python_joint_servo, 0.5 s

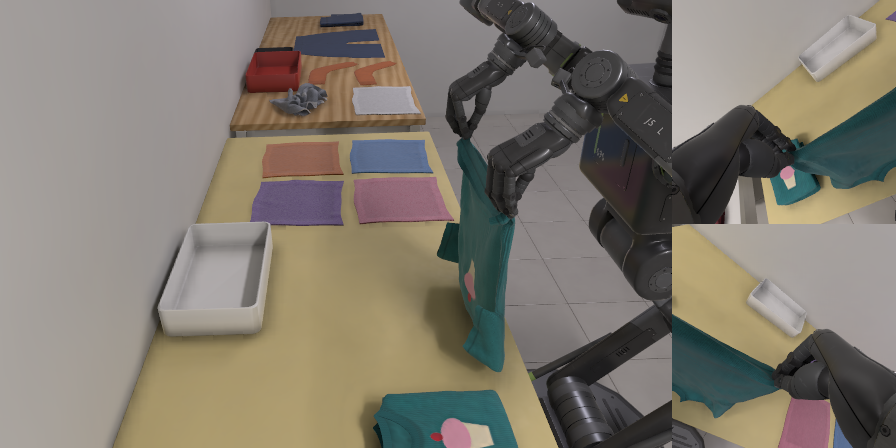R joints 127 28 -89 123 89 -91 95, 362 -42 379, 0 0 -100, 100 0 0, 0, tips 14 43 125, 22 49 125, 5 52 126, -13 47 122, -27 48 109. L joints 121 68 -82 132 88 -92 63, 362 245 378, 0 0 -100, -100 0 0, 0, tips 14 -42 125, 23 -54 127, 3 -48 125, -13 -47 122, -27 -49 109. Torso joints 301. Base. Camera 634 998 823, 0 -85 -53, -100 2 -3
right.servo_j([2.219, 0.494, -1.555, 2.145, 1.548, -1.589, 1.655])
right.gripper.move(0.000)
right.move_thumb(0.014, 0.043, 0.125)
right.move_index(0.022, 0.049, 0.125)
right.move_middle(0.005, 0.052, 0.126)
right.move_ring(-0.013, 0.047, 0.122)
right.move_little(-0.027, 0.048, 0.109)
left.servo_j([2.115, 1.189, -1.434, 2.300, 1.537, -1.613, 1.108])
left.gripper.move(0.000)
left.move_thumb(0.014, -0.042, 0.125)
left.move_index(0.023, -0.054, 0.127)
left.move_middle(0.003, -0.048, 0.125)
left.move_ring(-0.013, -0.047, 0.122)
left.move_little(-0.027, -0.049, 0.109)
torso.move(0.301)
base.move(0.000, 0.000, 0.000)

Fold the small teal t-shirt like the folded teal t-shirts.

right.servo_j([2.205, 0.508, -1.565, 2.162, 1.528, -1.582, 1.659])
right.move_thumb(0.020, 0.082, 0.103)
right.move_index(0.018, 0.028, 0.114)
right.move_middle(0.004, 0.039, 0.120)
right.move_little(-0.028, 0.049, 0.109)
left.servo_j([2.100, 1.181, -1.441, 2.311, 1.520, -1.603, 1.127])
left.move_thumb(0.021, -0.079, 0.103)
left.move_index(0.018, -0.028, 0.114)
left.move_middle(0.005, -0.039, 0.120)
left.move_little(-0.027, -0.050, 0.109)
